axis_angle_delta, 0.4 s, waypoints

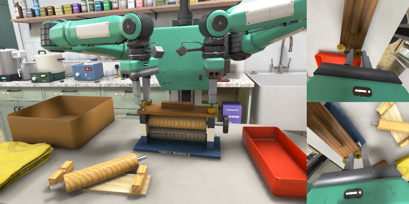R 544 -116 162, -1 0 -100, 83 -56 -1, 25. L 511 92 157, -1 0 -100, -100 1 1, 25. Base. Camera 1138 32 334, -94 -18 -29, -17 98 -5

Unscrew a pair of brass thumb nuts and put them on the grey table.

right position: 1.0 -0.9 1.9; rotation: 0.00 0.00 -1.00 20.9; gripper: 2.1
left position: -0.8 0.4 3.0; rotation: 0.00 0.00 -1.00 13.9; gripper: 2.1
base: 0.0 0.0 0.0
